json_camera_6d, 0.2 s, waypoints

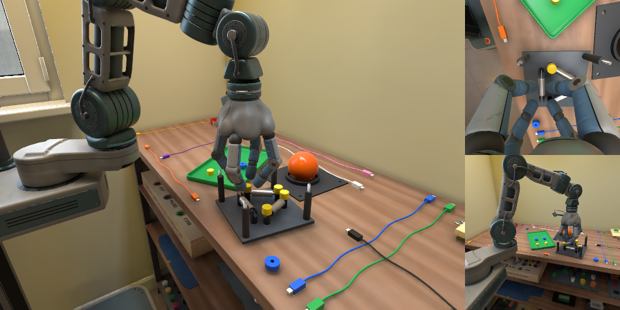R 27 45 555, 3 92 38, 91 13 -39, 30, tips 0 -25 156, 24 0 156, 0 24 157, -24 0 157. Base. Camera 345, -3 -92 -38
{"arm": {"position": [0.027, 0.045, 0.555], "rotation": [0.409, -0.361, 0.838, 0.912, 0.128, -0.390], "gripper": 0.030, "thumb": [0.000, -0.025, 0.156], "index": [0.024, 0.000, 0.156], "middle": [0.000, 0.024, 0.157], "ring": [-0.024, 0.000, 0.157]}, "base": [0.000, 0.000, 0.000]}

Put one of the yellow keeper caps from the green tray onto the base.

{"arm": {"position": [0.019, 0.014, 0.577], "rotation": [0.392, -0.363, 0.845, 0.920, 0.121, -0.374], "gripper": 0.034, "thumb": [0.000, -0.026, 0.157], "index": [0.026, 0.000, 0.157], "middle": [0.000, 0.026, 0.157], "ring": [-0.026, 0.000, 0.157]}, "base": [0.000, 0.000, 0.000]}
